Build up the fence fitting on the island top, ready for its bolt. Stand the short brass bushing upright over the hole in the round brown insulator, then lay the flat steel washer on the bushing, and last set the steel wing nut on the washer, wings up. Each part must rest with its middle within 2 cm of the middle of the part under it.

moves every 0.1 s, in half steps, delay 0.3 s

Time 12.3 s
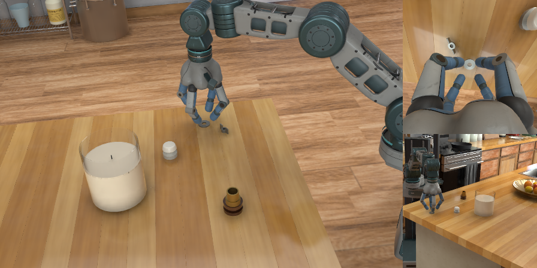C536 R485673510500600499411500546040t500470657i529500657m500529658r471500657e553609487

hold
R500500500
R500506500
R502514501501500498500
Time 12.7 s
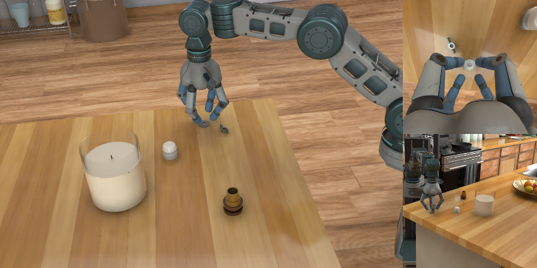C536 R484673510500600500411500546040t500470657i529500657m500529658r471500657e553609487

R502520499
R501522498
R501518498t500512500i488500500m500488500r512500500
R500512500
R500506500t500512500i488500500m500487500r512500500
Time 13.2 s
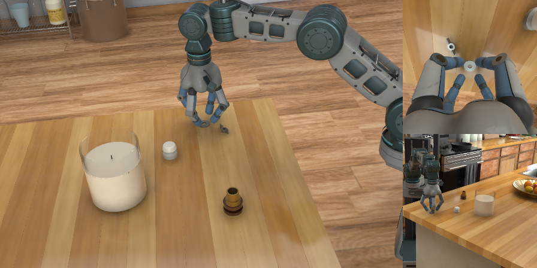C536 R485676510500600500411500546040t500470657i529500657m500529658r471500657e553609486

Rt500504499i496500499m500496499r504500499
Rt500504498i494500497m500493497r507500497
R500502500t500504498i494500497m500493497r507500497
hold
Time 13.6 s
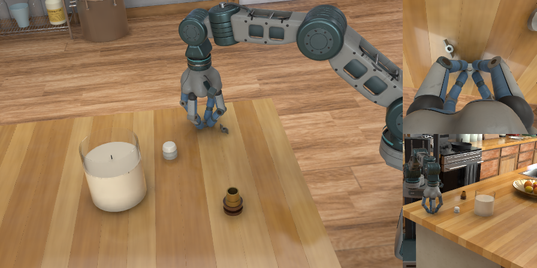C536 R485678510500600500411500546016t500483658i518500658m500518658r482500658e553609486

hold
R500490500
R501476498
R503456484500498500500
R507444467500494500500
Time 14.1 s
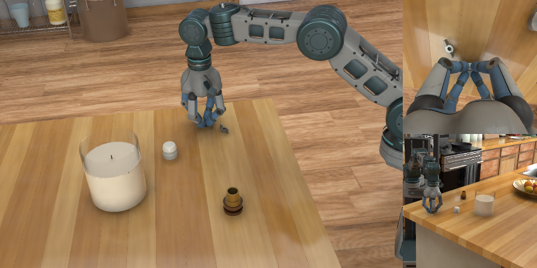C536 R485678510500600500411500546012t500484657i516500656m500515657r484500657e553609486

R511442441500490500500
R517448420500488500500
R519456404500488500500e534462462
R523464398500486500500
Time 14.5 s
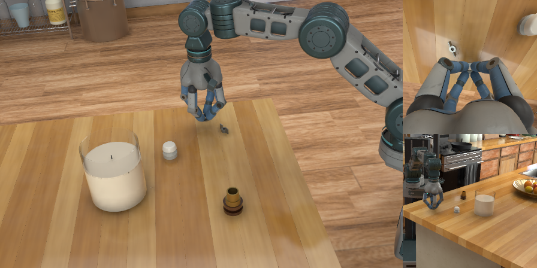C536 R486668505500600500410500544012t500484657i516500656m500515657r484500657e555605483

R524472396500486500500
R523476392500486500500
R521480390499486498500
R523484392499486498500
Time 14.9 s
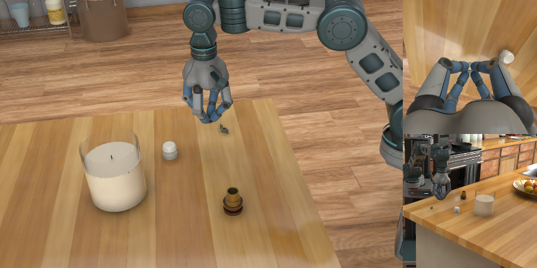C536 R490660485499600500406499535012t500484657i516500656m500515657r484500657e563597474

R523490392499488498500
R523492392500486500500
R523494392500486500500
R522498394498488499500
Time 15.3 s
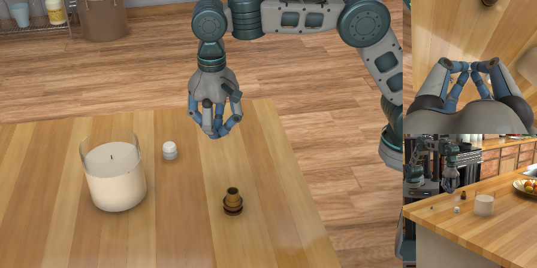C536 R495656459500600500403500524012t500484657i516500656m500515657r484500657e567592464

R518500407498492499500
R516504423500494500500
R512506443
R509506461
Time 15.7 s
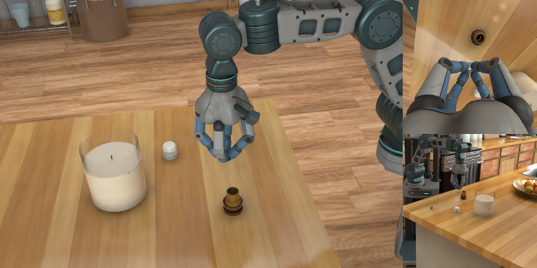C536 R499655440500600500401500517012t500484657i516500656m500515657r484500657e569590456

R504504480
R502500494498500499500
hold
hold
